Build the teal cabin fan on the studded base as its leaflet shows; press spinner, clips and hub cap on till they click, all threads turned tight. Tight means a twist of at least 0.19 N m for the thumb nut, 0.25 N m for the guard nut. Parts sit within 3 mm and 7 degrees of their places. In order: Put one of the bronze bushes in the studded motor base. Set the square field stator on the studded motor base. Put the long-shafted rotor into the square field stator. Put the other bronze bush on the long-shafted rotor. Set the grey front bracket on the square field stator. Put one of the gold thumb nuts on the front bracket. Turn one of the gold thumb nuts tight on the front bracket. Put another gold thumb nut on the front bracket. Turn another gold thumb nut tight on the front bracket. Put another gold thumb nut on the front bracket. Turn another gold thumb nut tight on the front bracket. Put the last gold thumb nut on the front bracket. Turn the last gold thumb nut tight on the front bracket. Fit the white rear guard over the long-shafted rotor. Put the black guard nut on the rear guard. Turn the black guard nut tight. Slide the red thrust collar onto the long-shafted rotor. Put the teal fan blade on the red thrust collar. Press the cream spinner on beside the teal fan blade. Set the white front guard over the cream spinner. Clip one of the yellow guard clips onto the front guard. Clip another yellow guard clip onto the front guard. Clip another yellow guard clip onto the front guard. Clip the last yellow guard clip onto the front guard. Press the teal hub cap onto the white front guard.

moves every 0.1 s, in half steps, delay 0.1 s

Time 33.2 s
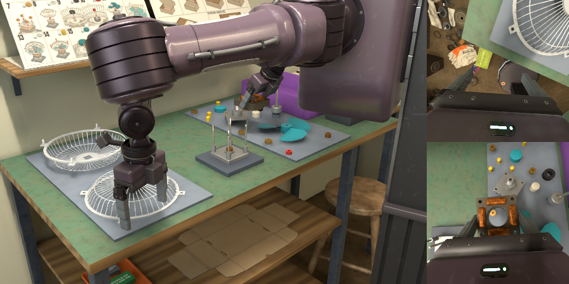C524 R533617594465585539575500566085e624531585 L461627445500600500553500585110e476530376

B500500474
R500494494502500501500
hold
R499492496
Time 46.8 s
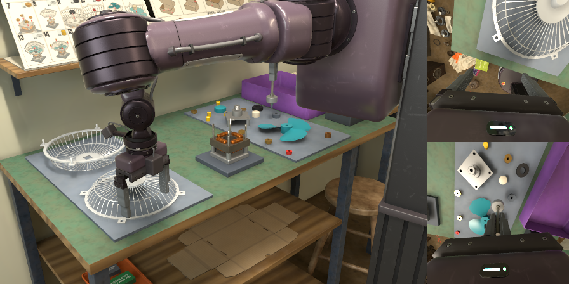C524 R549604619500600500550500587008e614519588 L461627453500600500558500582110e469530385

R455460410e477472500
R457460410e473466498
R457460410498498501500e468460497
R457462410e459464496
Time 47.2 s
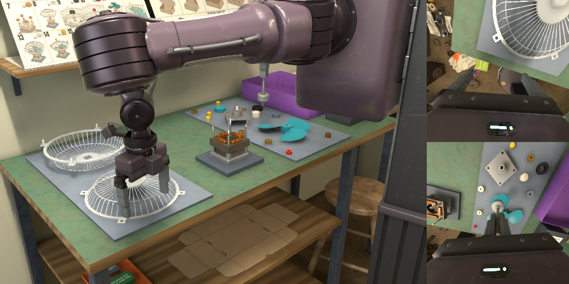C524 R539596600500600500549500587008e611514587 L461627453500600500558500581110e469530385

R457464410500498500500e454462495
R457464410500498500500e448458491
R455464410500498500500e444450486
R455464410e441448481
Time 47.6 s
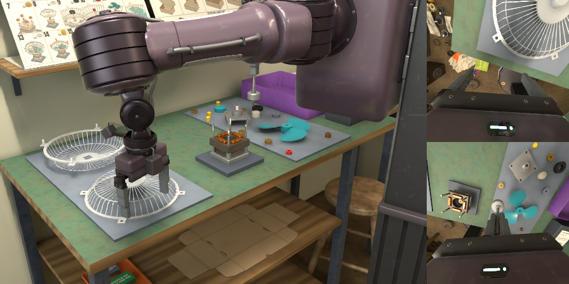C524 R529588580500600500548500588008e603505586 L461627453500600500558500581110e469530385

R457466412500498500500e439458480
R455468412e436460475
R455472410499498502500e435456466
R455478412e433466466
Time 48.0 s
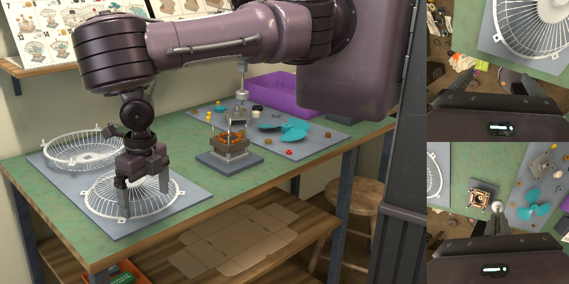C524 R519581560500600500546500589008e590494581 L461627453500600500558500581110e469530385

R458498421498498499500
R467520436
R480528461
R494524486
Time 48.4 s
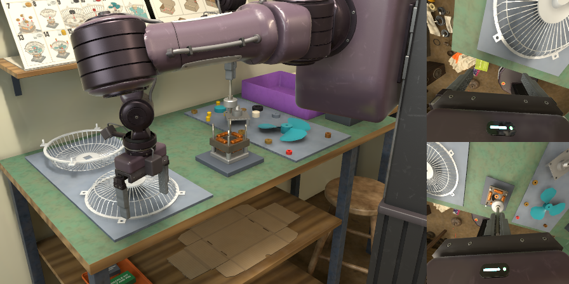C524 R510583544501600500545500589008e575491575 L460627453500600500558500581110e469530385

R502512499
hold
hold
hold
